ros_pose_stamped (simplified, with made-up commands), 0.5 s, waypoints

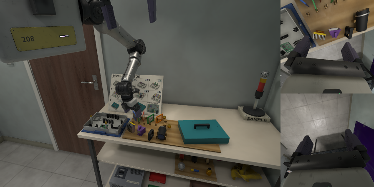R 437 51 651, 5 14 -99, 91 40 11, 94. L 168 337 155, 10 23 -97, 99 -12 8, 94. Base. Camera 702 -264 640, -56 72 -41, 80 60 -4
right_pose: {position: {x: 0.4367, y: 0.0506, z: 0.6511}, orientation: {x: -0.544, y: -0.835, z: -0.073, w: 0.015}}
right_gripper: {position: 0.0940}
left_pose: {position: {x: 0.1676, y: 0.3367, z: 0.1552}, orientation: {x: -0.738, y: -0.662, z: -0.118, w: 0.053}}
left_gripper: {position: 0.0940}
base: {forward: 0.0000, left: 0.0000, turn_left: 0.000}

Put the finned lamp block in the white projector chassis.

right_pose: {position: {x: 0.4367, y: 0.0506, z: 0.6509}, orientation: {x: -0.544, y: -0.835, z: -0.073, w: 0.015}}
left_pose: {position: {x: 0.1473, y: 0.3322, z: 0.1523}, orientation: {x: -0.749, y: -0.649, z: -0.098, w: 0.087}}
base: {forward: -0.0002, left: -0.0001, turn_left: 0.000}
